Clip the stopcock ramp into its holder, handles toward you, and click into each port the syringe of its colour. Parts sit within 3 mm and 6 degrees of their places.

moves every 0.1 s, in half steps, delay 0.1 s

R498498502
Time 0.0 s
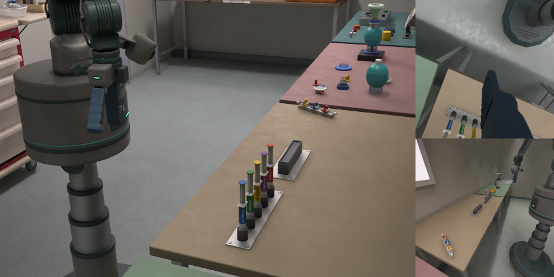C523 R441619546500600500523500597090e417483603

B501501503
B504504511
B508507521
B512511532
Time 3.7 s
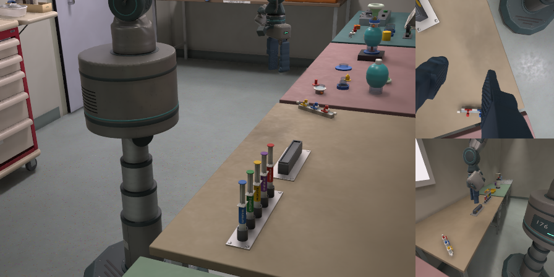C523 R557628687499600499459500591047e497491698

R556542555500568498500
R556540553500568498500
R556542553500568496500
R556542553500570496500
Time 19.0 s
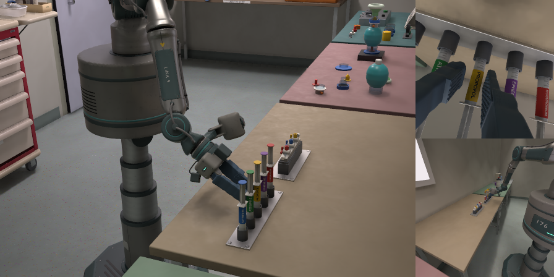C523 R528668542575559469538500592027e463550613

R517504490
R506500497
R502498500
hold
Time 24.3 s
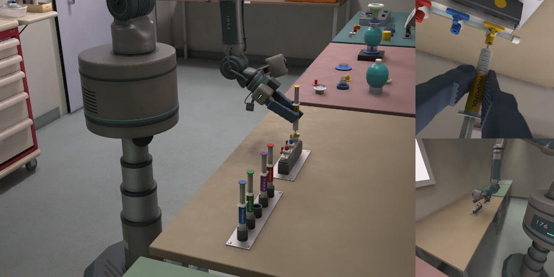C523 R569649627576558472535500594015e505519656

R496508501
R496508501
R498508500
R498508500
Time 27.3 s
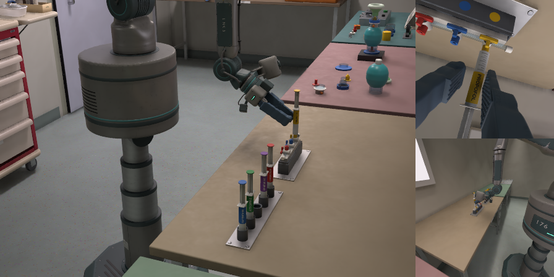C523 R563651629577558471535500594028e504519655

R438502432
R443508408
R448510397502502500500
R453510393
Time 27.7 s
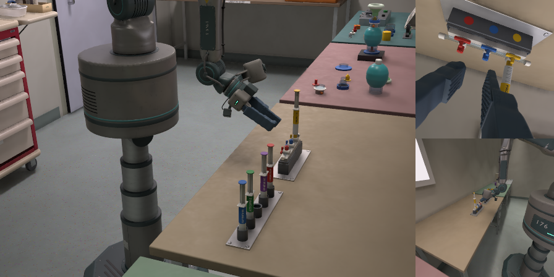C523 R550651616577558472535500594028e493520642

R453510393
R453512393500502500500
R453512393
R455512394
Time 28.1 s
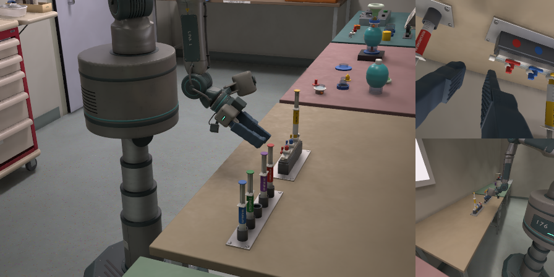C523 R540654593576558472535499594028e479524629

R455512396500504502500
R455510396
R455510396
R455512394
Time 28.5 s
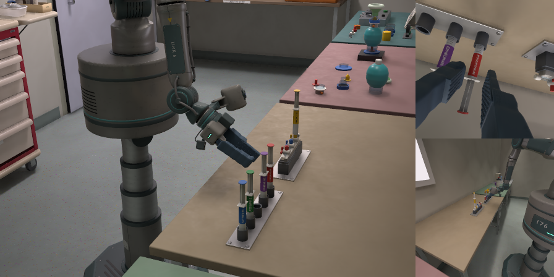C523 R530657569576558471537499593028e468531621

R455510394500504500500
R455510396
R456510398
R460510402
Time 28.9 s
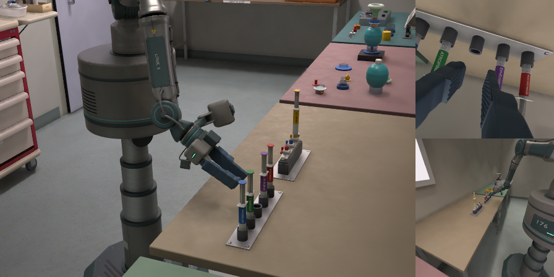C523 R519660545575559470538499593028e458542614

R465510411
R475508428
R483504445
R493502463
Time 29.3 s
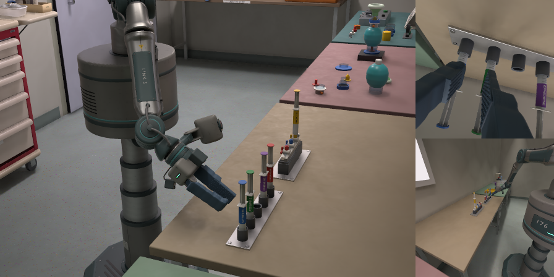C523 R511663525575559470538499593028e451556609

R499500478
R501500492
hold
hold
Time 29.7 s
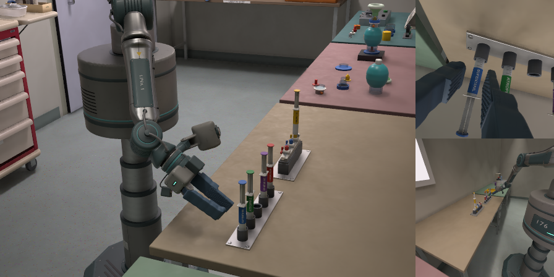C523 R510664519575559470538499592028e450562608

hold
hold
R501496504
R505496505
hold
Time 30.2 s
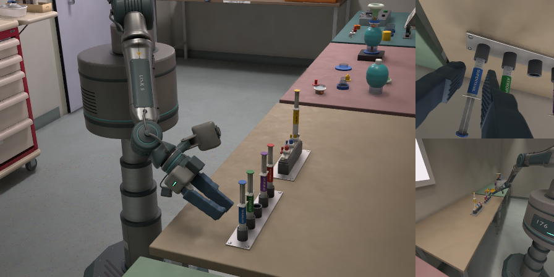C523 R510664519575559469539499592028e450561608

hold
hold
R514504498
R531512492498500500500
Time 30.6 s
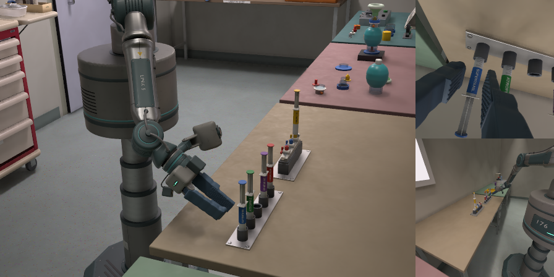C523 R511664519575559469539499592028e450561608

R542518487
R540514485
R530508488
R517504490
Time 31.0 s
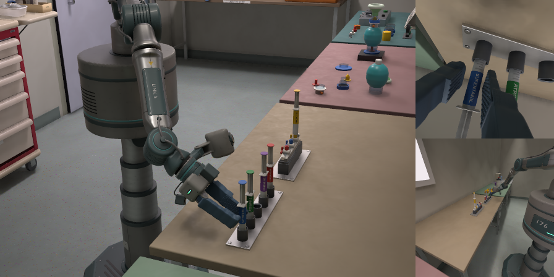C523 R519668516575559469538500592028e454570609

R507500495
hold
hold
R499498506500500500480
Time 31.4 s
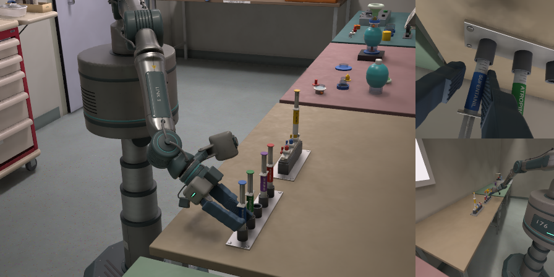C523 R521669514575558469539500592028e455574609

hold
R500496504
hold
hold
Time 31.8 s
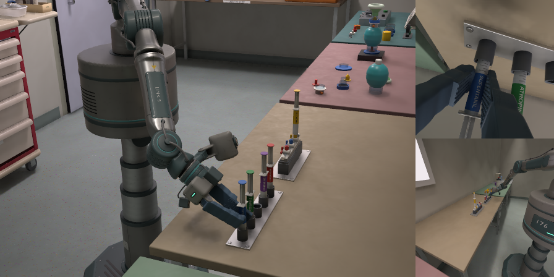C523 R521669514575558469539500592015e455574609

hold
hold
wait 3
R499478506
R499458506
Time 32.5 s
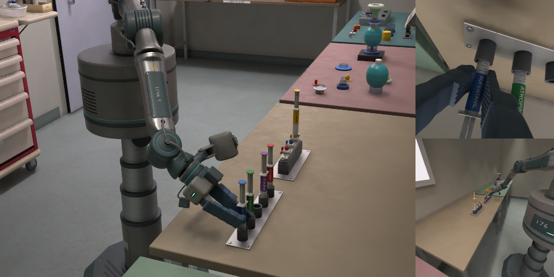C523 R521669514575558469539500592015e455574609

R495442507
R489440511500500502500
R470448516
R454464527
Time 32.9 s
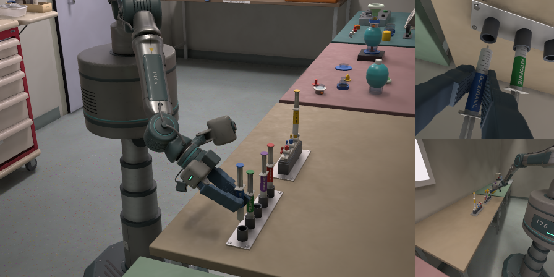C523 R519657515575559468539501592015e455562609

R456476543
R472482561
R498484584
R521484603
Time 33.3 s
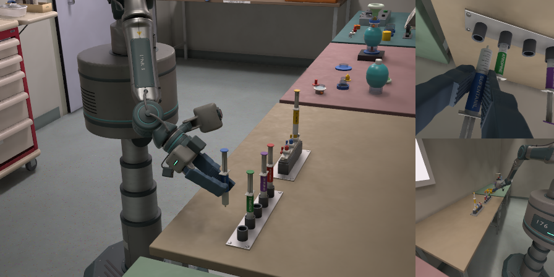C523 R511653525575558468539501592015e451548611

R540484612
R549486611
R551486609502496500500
R551486611
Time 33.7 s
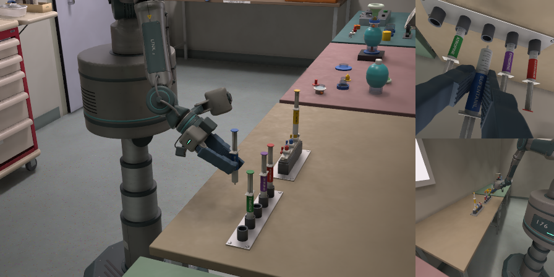C523 R519650549574559468539501592015e457532617

R551486611500496500500
R551486611
R551486609
R549488607500496500500
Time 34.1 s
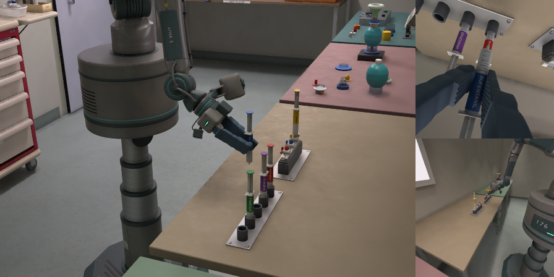C523 R530647572575559469538501593015e466522624

R549488607
R549486609
R549486607
R551488605500496498500
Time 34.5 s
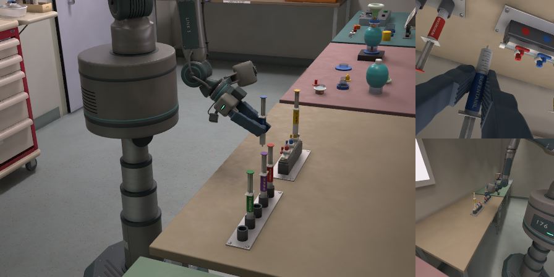C523 R542645595575559470536501593015e478516634

R554488597
R556490586
R557492562
R554496535
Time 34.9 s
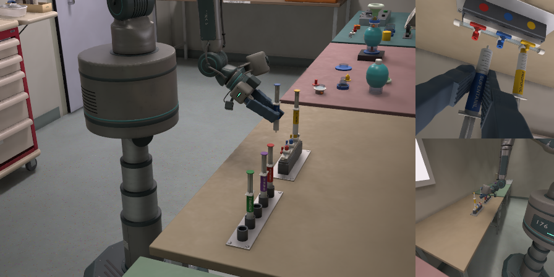C523 R554643615576559471535501594015e490513646

R547506508
R537514491
R522520489
R509518495500500500500
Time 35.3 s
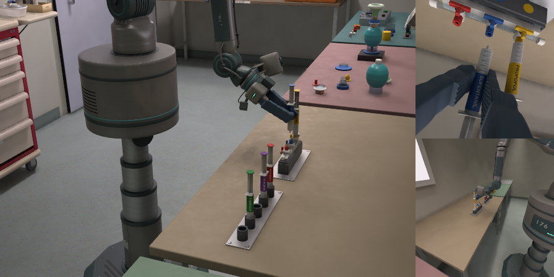C523 R564646616576558472535500594015e497515650

R500510500
hold
hold
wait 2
R496496498
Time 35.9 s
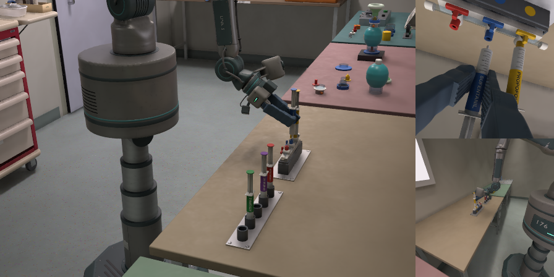C523 R565648616576559472535500594015e499518650

R495496495
R494498497
hold
hold
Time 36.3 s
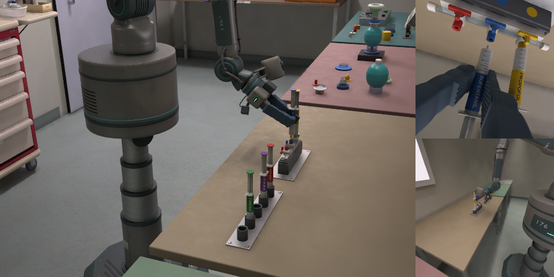C523 R565648615576559472535500594015e498518649

hold
R496498501
R496504501
R496508501
R496508501
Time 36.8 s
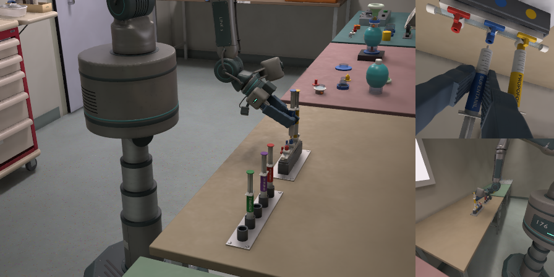C523 R564649616576559472535500594015e499519649

R496508500
R498508500
R498508500
R498508502
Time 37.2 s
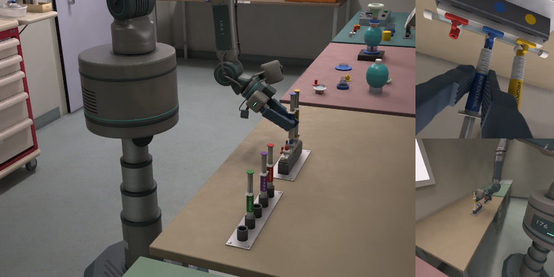C523 R564652616576559472535500594015e499521648

R496508501
R496508501
R496514501
R496518501
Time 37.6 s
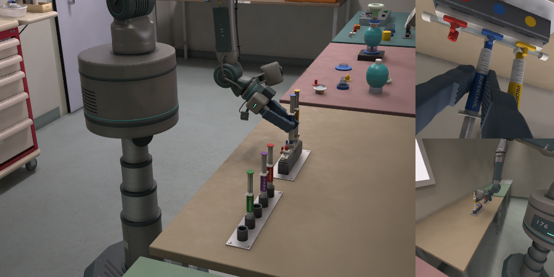C523 R564652616576558471535501594015e500522647

R496524501
R498528502
R498532500
R498536500
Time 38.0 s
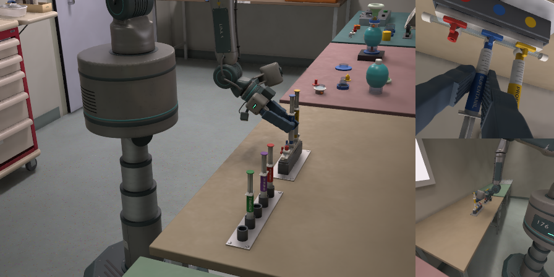C523 R564653616577557471535501594015e500523647

R500500500502500502500
hold
hold
hold
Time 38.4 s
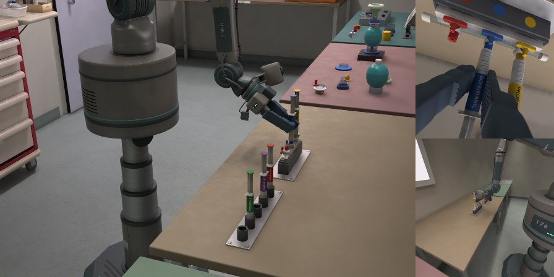C523 R564653615576558472535501594015e500522648

hold
hold
R496498501
R496498501502500500500
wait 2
